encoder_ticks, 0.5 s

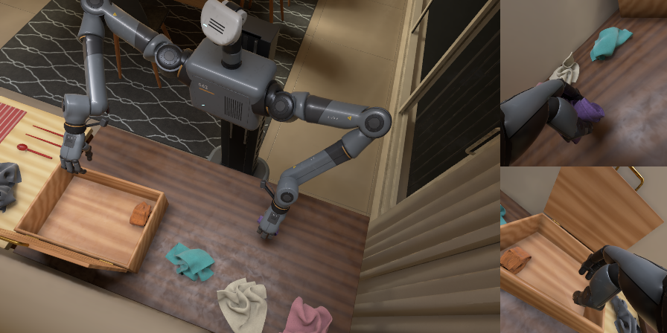R joints 70 117 -84 136 67 -34 46, 515 -356 1043, 4 1 -100, 99 12 4, 34, tips 17 22 123, 26 72 124, 6 72 125, -15 72 121. L joints 51 114 -95 145 27 -34 77, 401 318 905, -15 0 -99, -99 4 15, 24, tips 17 -28 123, 25 -68 125, 6 -67 124, -14 -63 121. Torso joints 682. Base. Camera 774 319 2074, -44 -12 -89, -40 91 8
2840,3382,1088,3594,2810,1662,2567,34,17,22,123,26,72,124,6,72,125,-15,72,121,2629,3347,963,3694,2358,1662,2927,24,17,-28,123,25,-68,125,6,-67,124,-14,-63,121,682,0,0,2048

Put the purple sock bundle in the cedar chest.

2840,3383,1088,3595,2810,1662,2567,34,17,22,123,25,72,124,6,72,125,-14,72,121,2664,3288,1003,3695,2427,1579,2926,23,17,-28,123,25,-68,124,6,-67,124,-14,-62,120,682,0,0,2048
